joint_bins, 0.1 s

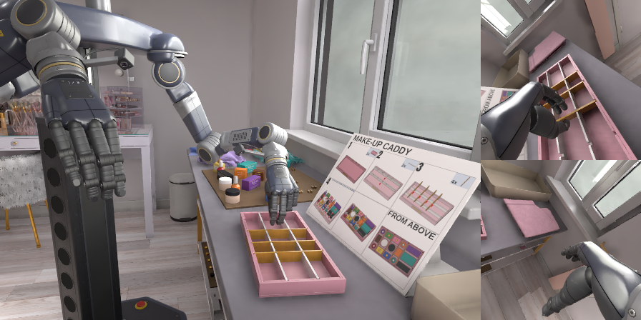R joints 81 68 -65 127 54 -100 48, 402 -331 1013, 0 0 -100, 94 -34 0, 96, tips 15 -12 123, 21 106 124, 4 106 125, -13 107 122, -28 104 102. L joints 43 32 -60 87 52 -70 -35, 508 107 803, 1 -6 -100, -60 80 -6, 16, tips 15 -31 125, 24 -62 125, 6 -62 125, -10 -40 64, -21 -39 59. Torso joints 558. Base. Camera 762 -610 1143, -43 87 -24, 89 45 2

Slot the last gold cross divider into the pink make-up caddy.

128 128 128 128 128 128 128 255 128 128 128 128 128 128 128 128 128 128 128 128 128 128 128 142 120 128 142 122 119 132 45 128 128 128 128 128 128 128 128 128 128 128 128 128 128 128 128 128 128 128
